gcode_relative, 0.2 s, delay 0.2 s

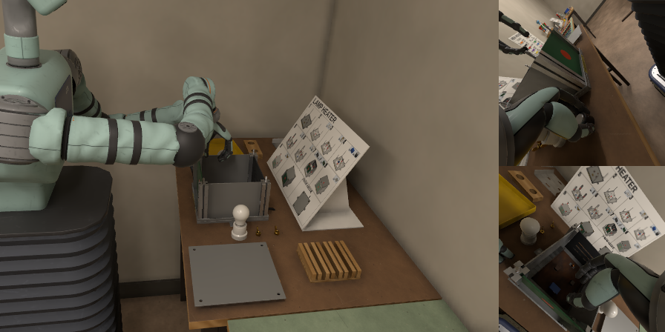R 453 110 163, -26 0 -97, 97 0 -26, 28, tips 13 19 105, 20 60 105, 6 59 105. L 416 280 18, 9 3 -100, -36 93 0, 14, tips 13 -26 104, 19 -51 105, 5 -54 105. Base. Camera 298 -986 708, 21 86 -46, 98 -19 8

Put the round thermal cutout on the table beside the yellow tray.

T2 G91 G1 X0.0 Y0.0 Z0.0 A0.0 B0.0 C0.0 S0.1
